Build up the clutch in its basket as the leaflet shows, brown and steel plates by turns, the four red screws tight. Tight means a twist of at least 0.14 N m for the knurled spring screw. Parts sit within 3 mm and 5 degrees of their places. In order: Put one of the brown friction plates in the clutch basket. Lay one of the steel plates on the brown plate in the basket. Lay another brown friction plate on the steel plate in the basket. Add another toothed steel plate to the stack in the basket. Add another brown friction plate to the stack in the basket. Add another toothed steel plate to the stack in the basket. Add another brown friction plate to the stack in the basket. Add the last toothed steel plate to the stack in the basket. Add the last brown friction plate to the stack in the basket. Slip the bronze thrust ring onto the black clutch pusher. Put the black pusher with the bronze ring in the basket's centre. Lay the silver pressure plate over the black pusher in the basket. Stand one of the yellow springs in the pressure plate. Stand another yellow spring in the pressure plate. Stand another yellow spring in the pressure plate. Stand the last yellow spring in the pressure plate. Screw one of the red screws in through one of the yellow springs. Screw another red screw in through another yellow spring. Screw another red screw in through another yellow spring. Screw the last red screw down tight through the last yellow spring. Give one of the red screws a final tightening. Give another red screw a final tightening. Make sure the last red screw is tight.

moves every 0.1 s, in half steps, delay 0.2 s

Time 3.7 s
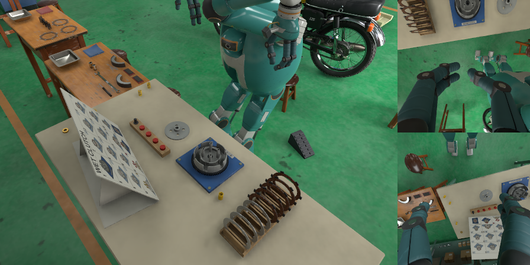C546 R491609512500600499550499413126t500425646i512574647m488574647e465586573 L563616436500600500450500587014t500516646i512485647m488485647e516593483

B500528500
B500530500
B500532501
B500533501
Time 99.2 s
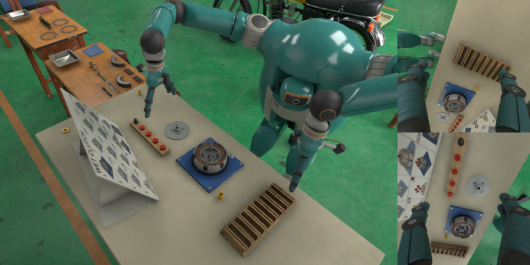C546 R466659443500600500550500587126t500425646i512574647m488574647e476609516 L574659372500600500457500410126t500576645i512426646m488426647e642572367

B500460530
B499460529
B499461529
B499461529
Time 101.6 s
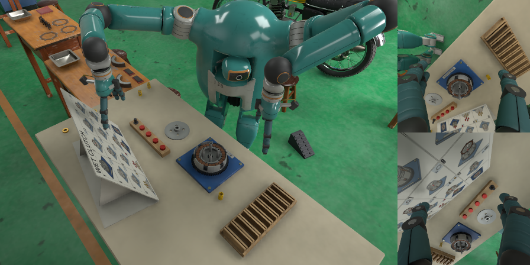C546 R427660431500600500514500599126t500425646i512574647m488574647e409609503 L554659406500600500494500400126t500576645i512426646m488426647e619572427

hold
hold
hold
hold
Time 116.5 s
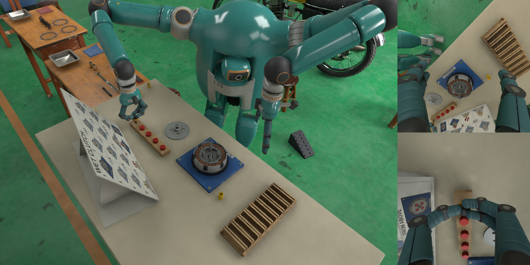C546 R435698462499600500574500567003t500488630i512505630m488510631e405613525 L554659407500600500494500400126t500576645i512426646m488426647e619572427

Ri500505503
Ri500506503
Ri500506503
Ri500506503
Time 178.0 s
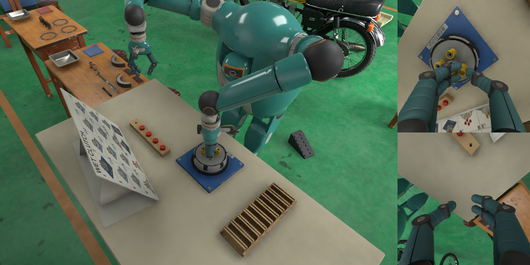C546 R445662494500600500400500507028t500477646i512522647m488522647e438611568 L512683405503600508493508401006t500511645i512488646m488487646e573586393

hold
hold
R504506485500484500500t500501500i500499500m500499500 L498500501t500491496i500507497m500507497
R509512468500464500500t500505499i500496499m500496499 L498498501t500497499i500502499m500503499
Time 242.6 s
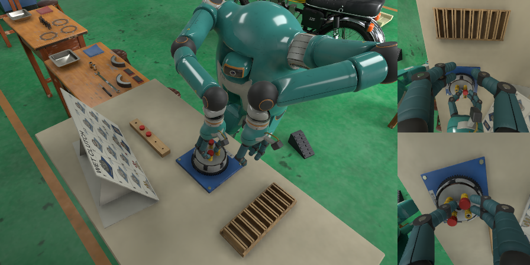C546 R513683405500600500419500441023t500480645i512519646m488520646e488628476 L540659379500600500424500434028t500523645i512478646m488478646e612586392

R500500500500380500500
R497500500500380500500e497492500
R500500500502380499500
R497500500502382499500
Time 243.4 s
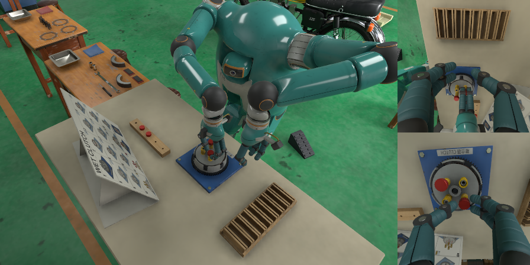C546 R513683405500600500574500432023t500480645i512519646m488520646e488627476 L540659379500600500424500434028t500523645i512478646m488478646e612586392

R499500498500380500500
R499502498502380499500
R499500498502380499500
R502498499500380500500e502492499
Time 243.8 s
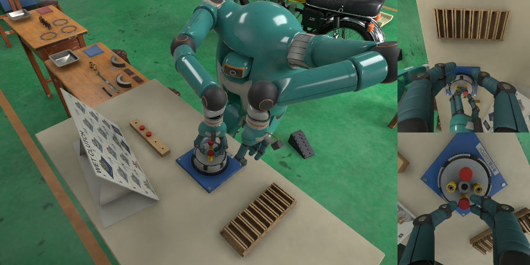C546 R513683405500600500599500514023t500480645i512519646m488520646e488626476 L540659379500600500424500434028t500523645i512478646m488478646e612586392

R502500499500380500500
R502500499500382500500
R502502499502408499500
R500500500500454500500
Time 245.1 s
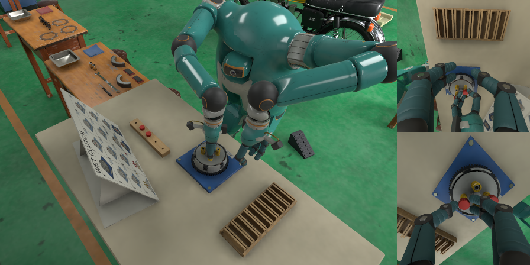C546 R513683405500600500512500599018t500482646i512517646m488517646e489626475 L540659379500600500424500434028t500523645i512478646m488478646e612586392

Ri500496500m500496500
Ri500495500m500495500
Rt500503499i500498499m500498499
Rt500512496i500493497m500493497
Rt500519492i500487494m500487494
R499500498500526500500t500520491i500485493m500485493
R500500500498574501500t500519491i500485493m500484493
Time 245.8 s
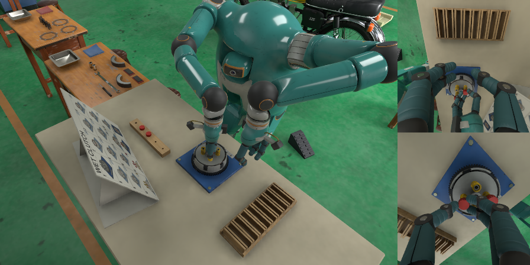C546 R513683405500600500512500599012t500483645i512512646m488512646e489626475 L540659379500600500424500434028t500523645i512478646m488478646e612586392

R500500500498608501500e496496501
R500500500500618500500
R500500500500620500500
R501500502498620501500
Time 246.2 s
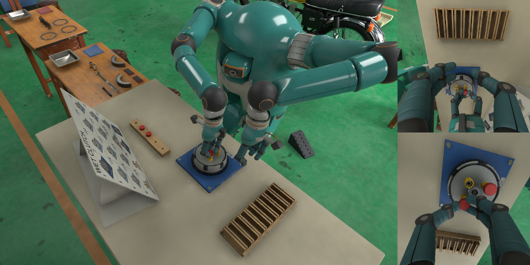C546 R513683405500600500563500577010t500484644i512512646m488512646e488626475 L540659379500600500424500434028t500523645i512478646m488478646e612586392

R500500503498620501500e497498502
R501500502500620500500
R501500502500620500500
R501500502500620500500
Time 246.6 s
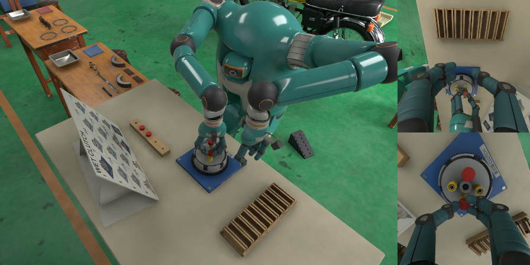C546 R513683405500600500600500500010t500484644i512511646m488512646e488626476 L540659379500600500424500434028t500523645i512478646m488478646e612586392

R501500502500620500500e497500500
R501500502500620500500
R501500502498620501500
R503500500500618500500
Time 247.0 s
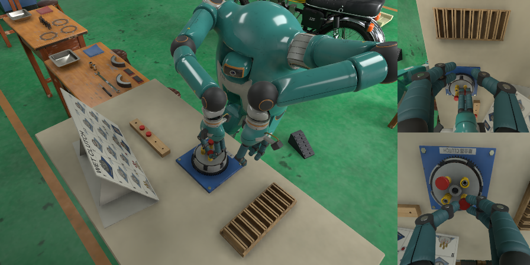C546 R513683405500600500563500423010t500484644i512511646m488512646e488627476 L540659379500600501424500434028t500523645i512478646m488478646e611586392

R503500500500620500500e504500499
R503500500500620500500
R503500500500620500500
R502500499500620500500
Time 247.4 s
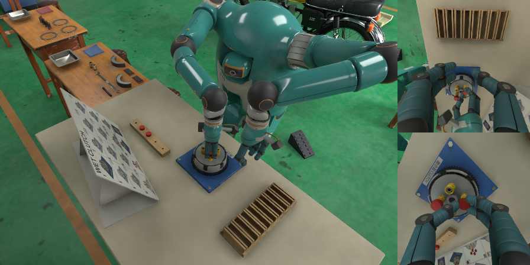C546 R513683405500600500481500402010t500484644i512511646m488512646e488628476 L540659379500600500424500434028t500523645i512478646m488478646e612586392

R502498499500620500500e502498499
R502498499498620501500
R502500499500620503500
R502500499500620500500
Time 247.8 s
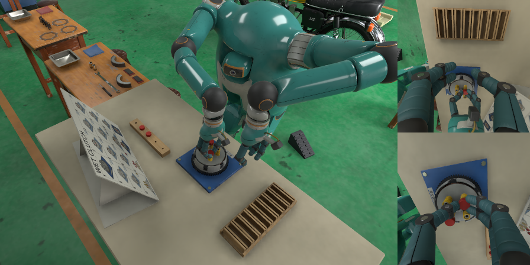C546 R513683405500600500412500453010t500484644i512511646m488512646e488628476 L540659379500600500424500434028t500523645i512478646m488478646e611586392

R502498499500620500500e500500500
R502498499500620500500
R502500499500594500500
R500498500498546501500
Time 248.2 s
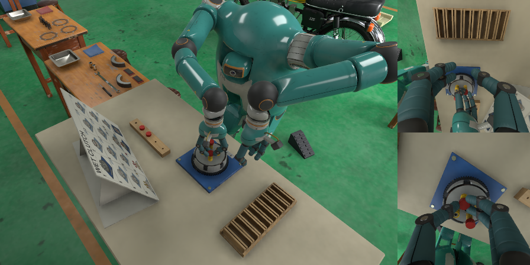C546 R513684405500600500408500538010t500485644i512511646m488512646e489629475 L540659379500600501424500434028t500523645i512478646m488478646e612586392

R500498500498512501500
hold
hold
Rt500510496i500493497m500492497
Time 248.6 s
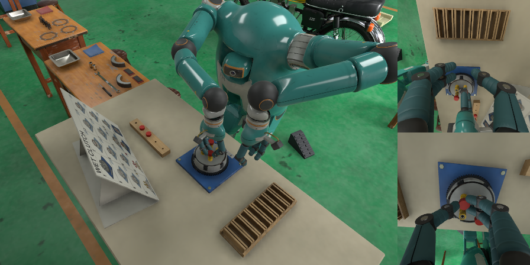C546 R513683405500600500424500565011t500484644i512512646m488512646e489629475 L540659379500600500424500434028t500523645i512478646m488478646e612587392

Rt500501500i500499500m500499500
Rt500498500i500501500m500501500
Rt500497500i500502500m500502500
Ri500502499m500502499
hold
Rt500500499i500502500m500502500
Rt500501500i500501500m500501500
hold
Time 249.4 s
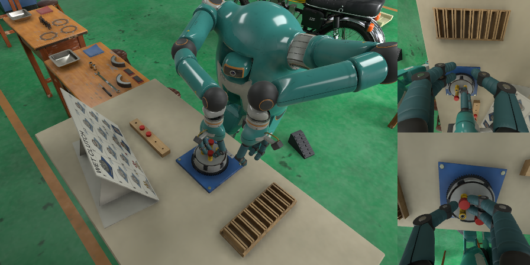C546 R513683405500600500424500565017t500481644i512515646m488516646e489629475 L540659379500600500424500434028t500523645i512478646m488478646e612587392

Ri500501500m500501500
R500500500500474500500t500499500i500503500m500503500
R501500502502428499500
R501500502502394499500t500499500
R501498502500382500500t500499501i500501501e500490500
R500498500500380500500t500499501i500501501
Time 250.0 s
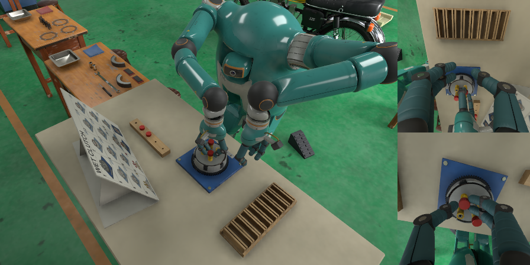C546 R513683405500600500411500545019t500481644i512518646m488518646e489629475 L540659379500600500424500434028t500523645i512478646m488478646e612587392

R500498500500380500500m500501501
R501504502502380499500t500499500
R498500501502380499500
R498500501502380499500e494492499
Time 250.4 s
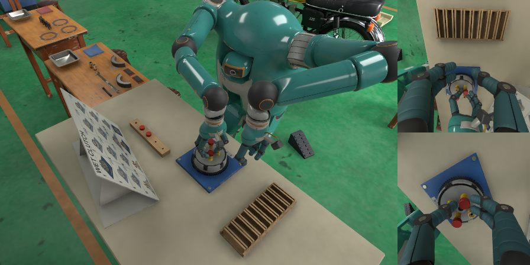C546 R514683405500600500408500460022t500480645i512519647m488519646e489628476 L540659379500600501424500434028t500523645i512478646m488478646e611586392

R498500501500380500500
R498500501500380500500
R500498500500380500500
R500500500502380499500
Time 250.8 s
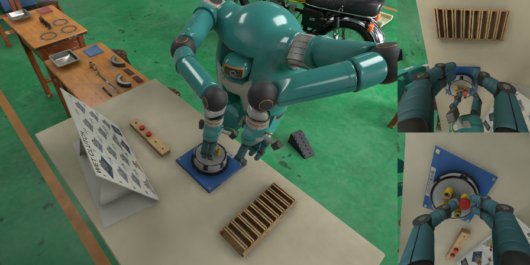C546 R513683405500600500473500404023t500479645i512519647m488520647e488627475 L540660379500600501425500434028t500523645i512478646m488478646e612587392

R500500500502380499500e503494500
R499500498502380499500
R499500498500380500500
R500502500502380499500
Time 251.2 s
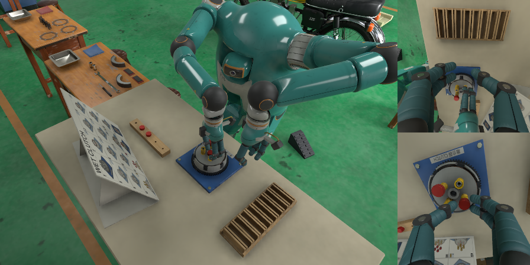C546 R513683405500600500557500418023t500479645i512519647m488520647e488627476 L540659379500600500424500434028t500523645i512478646m488478646e612587392

R499500498500380500500e500494500
R499500498500380500500
R500498500500382500500
R500500500502382499500
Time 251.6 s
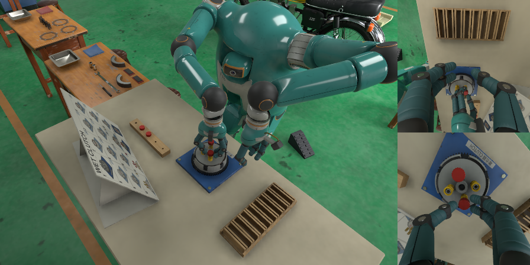C546 R513683405500600500600500492023t500479645i512519647m488520647e488626476 L540659379500600500424500434028t500523645i512478646m488478646e612586392

R502500499502380499500
R502502499500380500500e502494499
R502502499500380500500
R499500498500406500500
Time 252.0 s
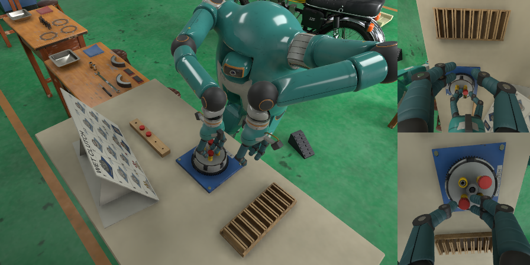C546 R513683405500600500569500572023t500479645i512519647m488520647e488626475 L540659379500600500424500434028t500523645i512478646m488478646e611586392

R500500500500454500500
R500500500500488500500
hold
hold
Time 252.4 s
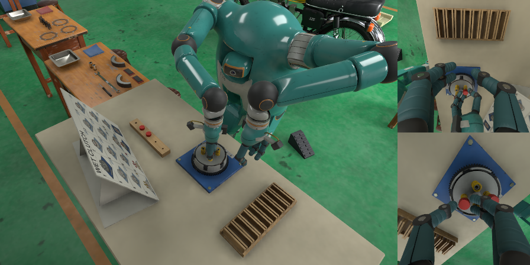C546 R513683405500600500513500599023t500479645i512519647m488520647e489626475 L540659379500600500424500434028t500523645i512478646m488478646e611586392

Rt500504500i500495500m500494500
hold
Rt500504500i500495500m500494500
Rt500504501i500495500m500494500
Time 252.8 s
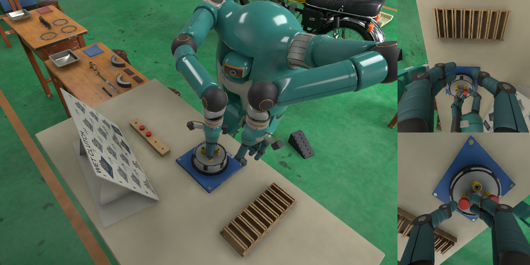C546 R513683405500600500512500599019t500481645i512517647m488518647e489626475 L540659379500600500424500434028t500523645i512478646m488478646e611586392

Rt500499500i500495500m500494500
Rt500503499i500497499m500496499
Rt500512495i500492496m500491496
Rt500520491i500487494m500486493
R499500498500526500500t500522489i500485493m500484492
R498500501500572500500i500484493m500484492
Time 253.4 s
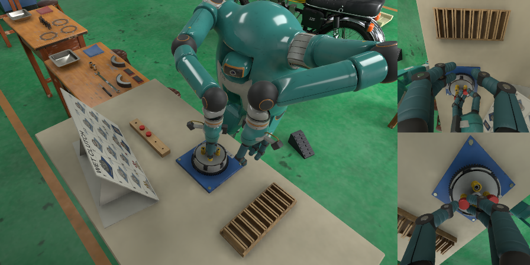C546 R513683405500600500512500599012t500483645i512513646m488512647e489626475 L540659379500600500424500434028t500523645i512478646m488478646e611586392

R498500501498606501500t500520490e496498501
R498498501498618501500m500484493
R500498503500620500500
R500498503500620500500
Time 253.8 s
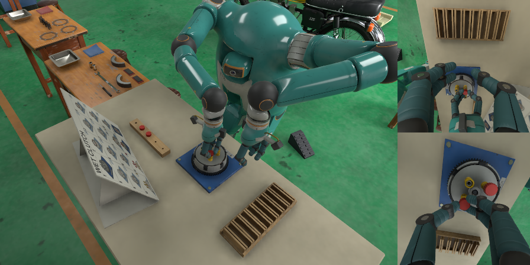C546 R513684405500600500563500578010t500485645i512512646m488512646e488626475 L540659379500600500424500434028t500523645i512478646m488478646e612586392

R501498502500620500500e500498500
R501498502500620500500
R501498502498620501500
R501498502498620501500
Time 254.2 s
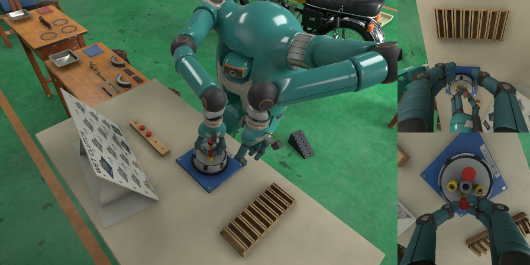C546 R513684405500600500600500500010t500485645i512512646m488512646e488627476 L540659379500600500424500434028t500523645i512478646m488478646e612586392

R501498502500620500500e499498498
R503498500500620500500
R503498500500620500500
R503498500500620500500
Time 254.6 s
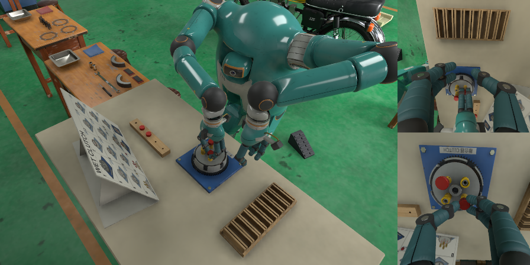C546 R513684405500600500564500423010t500485645i512512646m488512646e488627476 L540659379500600500424500434028t500523645i512478646m488478646e612586392

R503500500500620500500e503498500
R503498500498620501500
R503498500498620501500
R502498499500620500500
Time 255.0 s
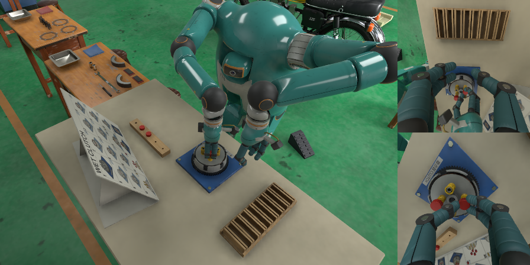C546 R513684405500600500481500402010t500485645i512512646m488512646e488628476 L540659379500600500424500434028t500523645i512478646m488478646e612586392

R502498499500620500500
R502498499500620500500e503498498
R502498499500620500500
R500498497500620500500
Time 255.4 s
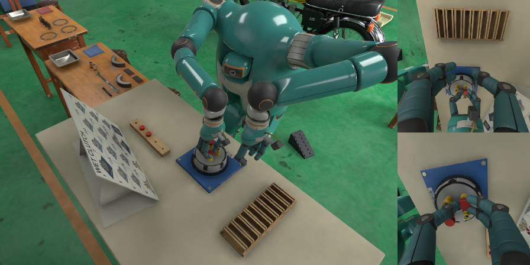C546 R513684405500600500412500453010t500485645i512512646m488512646e488629476 L540659379500600500424500434028t500523645i512478646m488478646e611586392

R500498497498620501500
R500498497498620501500e502500499
R500498500500594500500
R500498500500546500500
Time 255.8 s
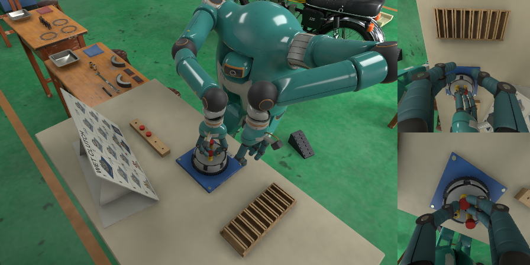C546 R513684405500600500408500538010t500485645i512512646m488512647e489629475 L540659379500600500424500434028t500523645i512478646m488478646e612586392

R500498500500512500500
hold
R500498500500500500500
Rt500510496i500492497m500492497
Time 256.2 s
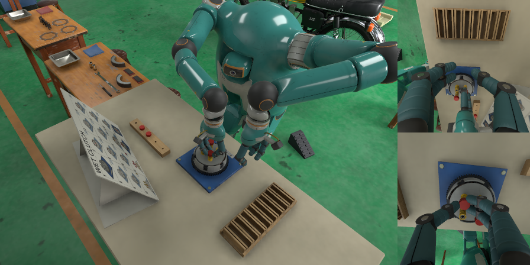C546 R513684405500600500424500565010t500485645i512512646m488512647e489629475 L540659379500600500424500434028t500523645i512478646m488478646e612586392

Rt500501500i500499500m500499500
Rt500498500i500501500m500501500
Rt500497500i500503500m500503500
Rt500497499i500504499m500504499
hold
Rt500499500i500502500
Ri500502500m500503500
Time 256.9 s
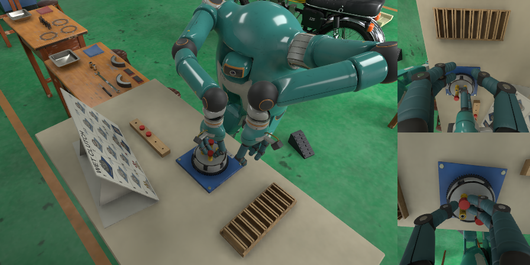C546 R513684405500600500424500565017t500481645i512515646m488515647e489629475 L540659379500600500424500434028t500523645i512478646m488478646e612586392

Ri500502501
hold
R500498500500474500500t500499500
R500498500500428500500i500501500
R500500500500394500500t500499501
